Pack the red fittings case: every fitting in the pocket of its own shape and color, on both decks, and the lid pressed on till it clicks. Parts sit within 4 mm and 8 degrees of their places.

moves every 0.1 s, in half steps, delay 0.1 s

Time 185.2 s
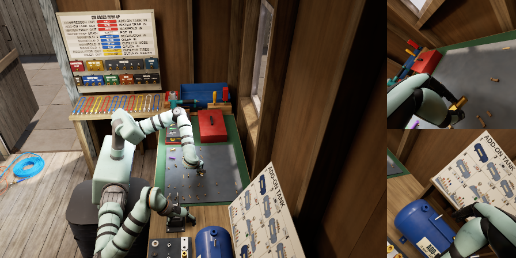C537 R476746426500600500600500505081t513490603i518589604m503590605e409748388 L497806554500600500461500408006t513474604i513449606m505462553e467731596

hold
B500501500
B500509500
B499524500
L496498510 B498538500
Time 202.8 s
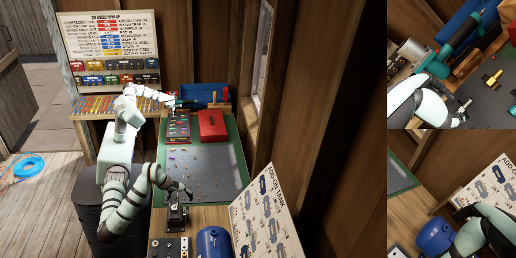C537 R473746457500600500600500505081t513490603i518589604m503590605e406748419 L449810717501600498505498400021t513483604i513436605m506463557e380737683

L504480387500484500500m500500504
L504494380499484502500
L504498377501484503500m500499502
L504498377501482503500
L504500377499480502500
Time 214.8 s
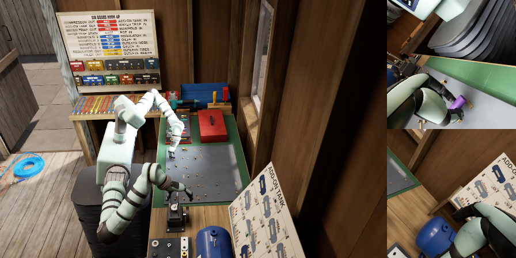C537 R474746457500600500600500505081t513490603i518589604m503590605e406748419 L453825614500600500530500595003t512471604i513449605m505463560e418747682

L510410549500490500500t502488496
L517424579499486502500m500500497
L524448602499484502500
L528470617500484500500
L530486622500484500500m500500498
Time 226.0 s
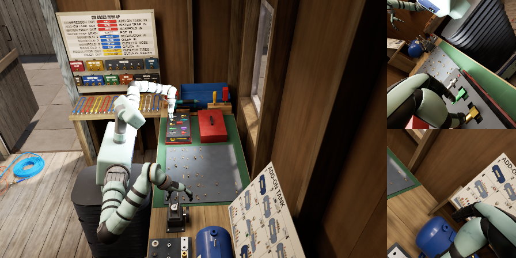C537 R473746457500600500600500505081t513490603i518589604m503590605e406749419 L448807694504600500494500600014t513479604i513442605m506463561e391734683

hold
hold
Lt500501501i500499501m499500501
Lt500507502i500492502m499499509
Lt500517502i501482502m498490527
Lt500526499i504475499m498466540
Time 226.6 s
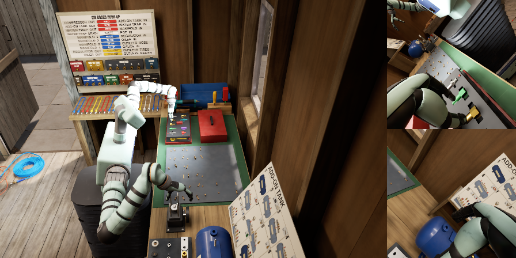C537 R473746457500600500600500505081t513490603i518589604m503590605e406749419 L448807694504600500494500600025t513486606i513434607m505463572e391734683

Lt500525497i506480498m500455534
Li505486497m502457517
Li504493498m502473503
hold
hold
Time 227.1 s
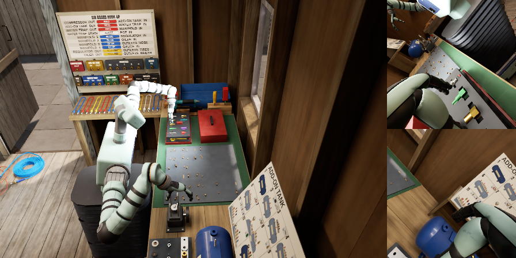C537 R473746457500600500600500505081t513490603i518589604m503590605e406749419 L448807694504600500494500600081t512510603i519412605m505412605e391734683

L513482499500498500500t500492502i501503501m500503500
L532470501500492500500t500486501i500508500m500510500
L566480504500472500500t500484501i500511500m500512500
L596492505500450500500i500509499m500512500
L609498507500436500500t500490500i500509500m500512500
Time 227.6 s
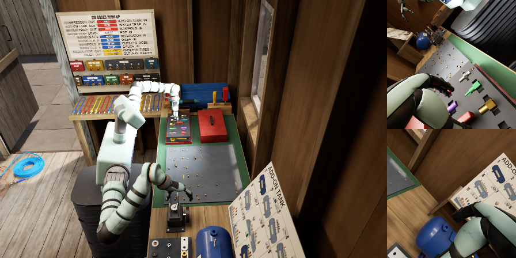C537 R473746457500600500600500505081t513490603i518589604m503590605e406749419 L462803695503600500473500596059t513495605i520424605m505423605e398738684

L609498507500428500500t500494500i500512500m500512500
L606496505500426500500t500494500i500511500m500511500e540512499
L606494505500424500500t500495500i500504500m500505500e541506495
L605494506501424498500i500503500m500503500
L605496506501426498500t500497500
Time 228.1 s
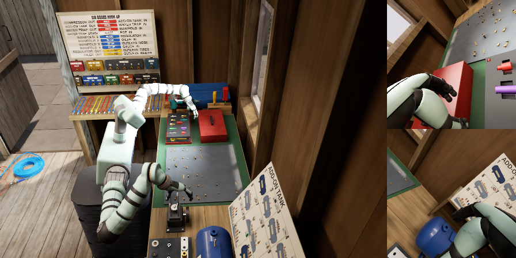C537 R473746457500600500600500505081t513490603i518589604m503590605e406749419 L492803697500600501417499556039t513486605i520435605m505436605e410742684

L609496507501426498500i500503500m500503500
L607498506501430498500i500501500m500501500
L596498505499440497500
L580502505502452497500m500499500
L550512503502472497500
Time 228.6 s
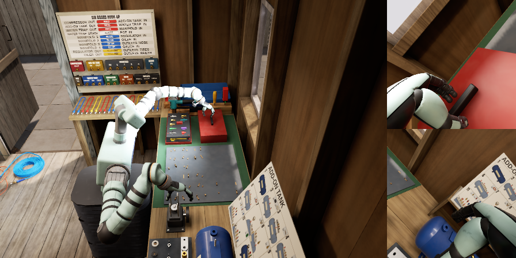C537 R474746457500600500600500505081t513490603i518589604m503590605e406749419 L519804698499600499400499500036t513485605i520437605m505437605e428745678

L521522501502488497500
L504516500
hold
hold
hold
L498510499t500497500i500503500m500503500
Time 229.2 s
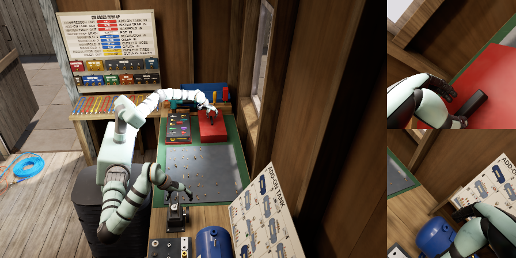C537 R473746457500600500600500505081t513490603i518589604m503590605e406749419 L522808698500600500400500495036t513485605i520437605m505437605e431747677

L498522499t500495500i500505500m500505500
L498526499t500495500i500505500m500505500
L497524501t500495500i500506500m500505500
L497518501t500495500i500506500m500505500
L498512499t500495500i500506500m500505500
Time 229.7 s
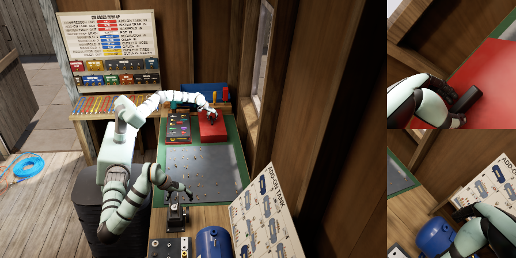C537 R474746457500600500600500505081t513490603i518589604m503590605e406749419 L522814698500600500400500495024t513479605i520443606m505443605e432751676

Lt500495500i500506500m500505500
Lt500495500i500506500m500505500
Lt500495500i500506500m500505500
Lt500500499i500501500m500506500
Lt500494498i499505498m500503498
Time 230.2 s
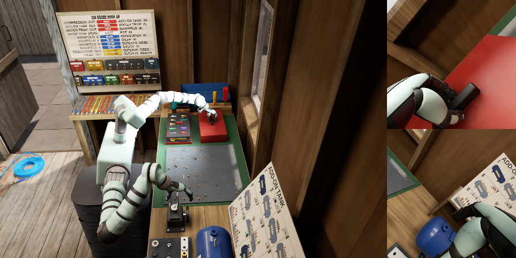C537 R474746457500600500600500505081t513490603i518589604m503590605e406749419 L523815698500600500400500495013t513475605i520449606m505449606e433751676

L496498500t501485495i498508497m500506497
Lt502476491i498512495m499509494
Lt503476491i498513495m499510495
Lt504477491
hold
Li498510496
Lt503478491
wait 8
L497496498
hold
hold
L497476498
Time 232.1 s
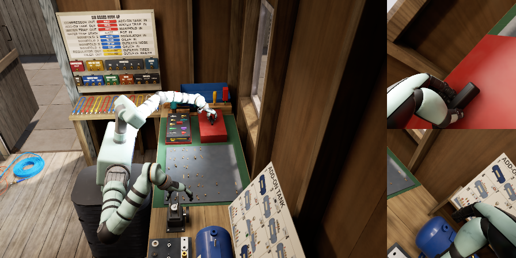C537 R474746457500600500600500505081t513490603i518589604m503590605e406749419 L522816698500600500400500495011t513473604i520450606m505449605e432751676

L496452500
L497422498
L490402496
L468402494
L443416493
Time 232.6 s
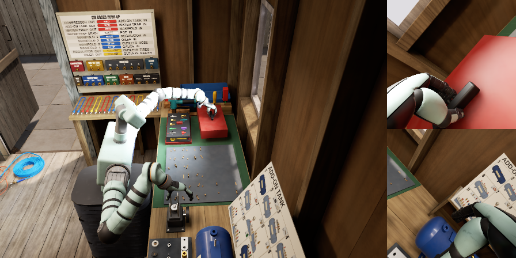C537 R474746457500600500600500505081t513490603i518589604m503590605e406749419 L521799698500600500400500495011t514472604i520449606m505450605e426742678

L419442494
L403466493500502500500
L397482492
L395490491499502502500
L393494490
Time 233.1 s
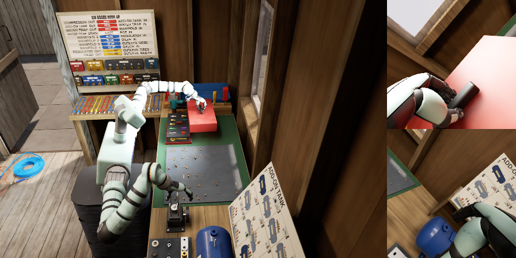C537 R473746458500600500600500505081t513490603i518589604m503590605e406749419 L497790697501600501400501496011t514473604i520449606m505450605e399735684

L393494490497502501500
L394494493e405504490
L397494492499502502500
L409500491
L426510494499502502500
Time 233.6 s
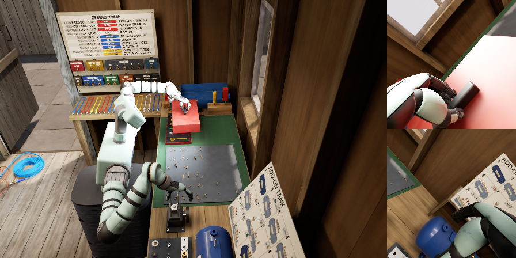C537 R473746457500600500600500505081t513490603i518589604m503590605e406748419 L468790696501600501400501497011t514473604i520449606m505450605e372735680

L454518495
L478520498
L493510500
L497500498
hold
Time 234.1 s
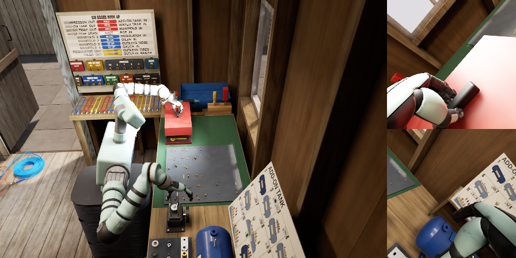C537 R474746457500600500600500505081t513490603i518589604m503590605e406748419 L460795695500600500400500498011t514473604i520449606m505450605e367736679

hold
hold
hold
L498502499499504497500
L497512501500508496500
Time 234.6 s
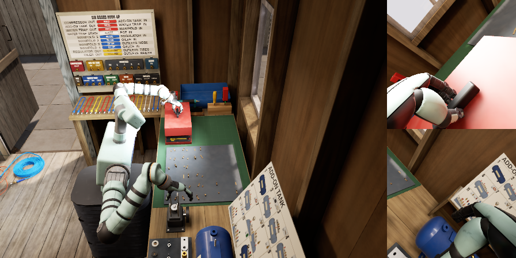C537 R474746457500600500600500505081t513490603i518589604m503590605e406748419 L460795695500600500400500498011t514472604i520449606m505450605e367736679

L498520499e502512504
L497528498501502498500
L497530498
L498526499
L498516499
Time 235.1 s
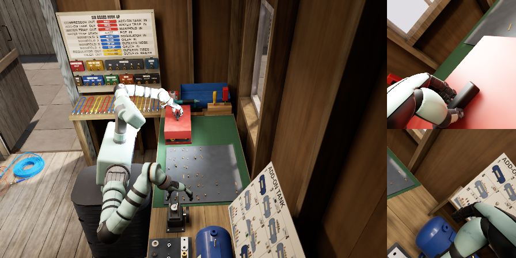C537 R474746457500600500600500505081t513490603i518589604m503590605e406749419 L460804695502600500400502502011t514473604i520449606m505450605e369738680

L497506498
L497498498
hold
hold
hold
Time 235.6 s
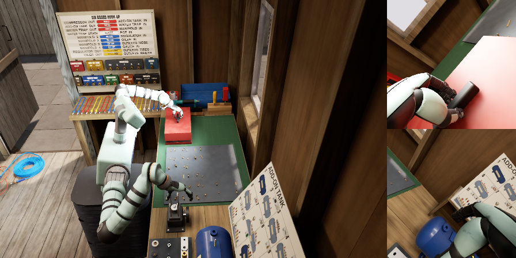C537 R473746457500600500600500505081t513490603i518589604m503590605e406749419 L460807695502600500400502501011t514473604i520449606m505450605e369738680

L506498499500500504500
L511502497499502506500
L508504498500502504500
L501504498
L494500499
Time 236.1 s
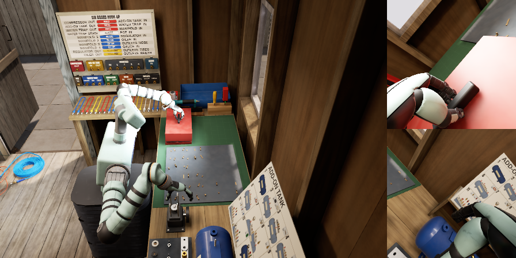C537 R474746457500600500600500505081t513490603i518589604m503590605e406749419 L462809695499600500400499502011t514473604i520449606m505450605e373737681

L491494499
L491492499
L492494497
L492496497500500496500
L492498497500500493500
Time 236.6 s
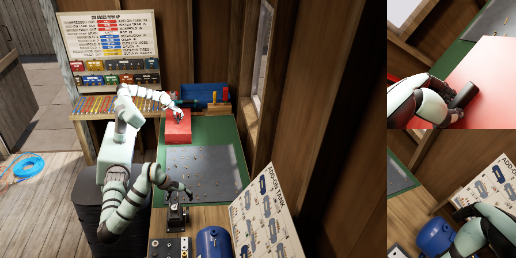C537 R474746457500600500600500505081t513490603i518589604m503590605e406749419 L460809695499600500400499502011t514473604i520449606m505450605e371738681

L495498497
L498496499
hold
hold
hold
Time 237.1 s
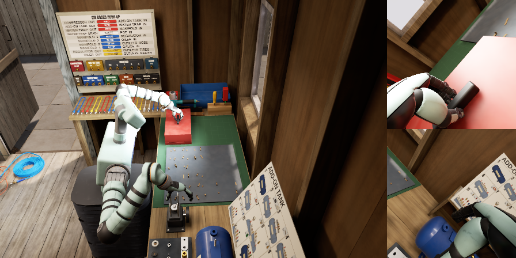C537 R474746457500600500600500505081t513490603i518589604m503590605e406749419 L460810695502600499400502502011t514472604i520449606m505450605e371738681

L498500499
L498508499
L497512498
L497520498500500500500
L498524499t502483494
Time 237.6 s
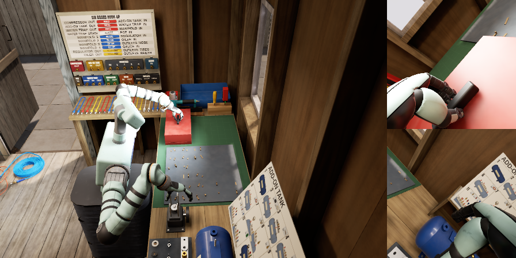C537 R473746457500600500600500505081t513490603i518589604m503590605e406748419 L460810695503600500400503502010t513472604i520449606m505450605e371738681

L497528501
hold
hold
L497516501i499508498
L496504500t501489497i499507498
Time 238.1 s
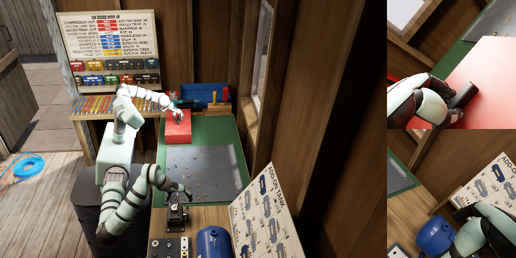C537 R473747457500600500600500505081t513490603i518589604m503590605e406748419 L460811695503600500400503502011t513473604i520449606m505450605e372738681

L496496500e491506499
L496490500
L496488500
L497486498
L497486498t500487496
